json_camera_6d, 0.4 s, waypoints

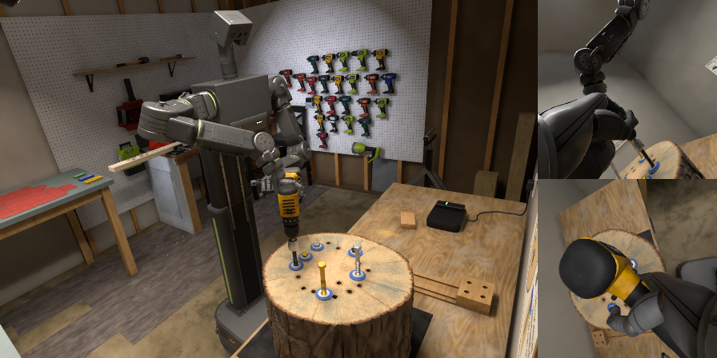R 100 59 941, 92 37 -16, -34 92 19, 7, tips 28 26 94, 20 55 85, 4 36 75, -8 29 69, -25 42 67. L -6 71 1081, 2 84 -54, 14 53 83, 0, tips 29 -55 86, 17 -35 54, 5 -34 54, -8 -32 49, -18 -32 46. Base. Camera 1566, -12 -92 -38
{"right": {"position": [0.100, 0.059, 0.941], "rotation": [-0.219, 0.121, -0.968, -0.336, 0.922, 0.191], "gripper": 0.007, "thumb": [0.028, 0.026, 0.094], "index": [0.020, 0.055, 0.085], "middle": [0.004, 0.036, 0.075], "ring": [-0.008, 0.029, 0.069], "little": [-0.025, 0.042, 0.067]}, "left": {"position": [-0.006, 0.071, 1.081], "rotation": [-0.990, 0.090, 0.106, 0.138, 0.533, 0.835], "gripper": 0.000, "thumb": [0.029, -0.055, 0.086], "index": [0.017, -0.035, 0.054], "middle": [0.005, -0.034, 0.054], "ring": [-0.008, -0.032, 0.049], "little": [-0.018, -0.032, 0.046]}, "base": [0.000, 0.000, 0.000]}

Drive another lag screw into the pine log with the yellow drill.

{"right": {"position": [0.099, 0.075, 0.943], "rotation": [-0.210, 0.161, -0.964, -0.327, 0.918, 0.225], "gripper": 0.000, "thumb": [0.026, 0.069, 0.073], "index": [0.015, 0.038, 0.042], "middle": [0.004, 0.038, 0.042], "ring": [-0.009, 0.034, 0.039], "little": [-0.018, 0.035, 0.038]}, "left": {"position": [-0.005, 0.078, 1.081], "rotation": [-0.990, 0.088, 0.107, 0.138, 0.528, 0.838], "gripper": 0.000, "thumb": [0.029, -0.055, 0.086], "index": [0.017, -0.035, 0.054], "middle": [0.005, -0.034, 0.054], "ring": [-0.008, -0.032, 0.050], "little": [-0.017, -0.032, 0.047]}, "base": [0.000, 0.000, 0.000]}
